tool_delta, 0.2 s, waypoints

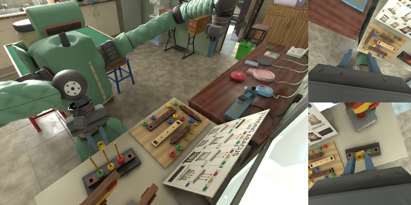R -182 443 257, 22 93 -30, -81 0 -58, 27. L 266 310 650, 0 100 0, -58 0 -81, 44. Camera 675, 0 70 71, 100 0 0

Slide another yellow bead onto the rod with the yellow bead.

R496504511499500500475 L501500501500500500500
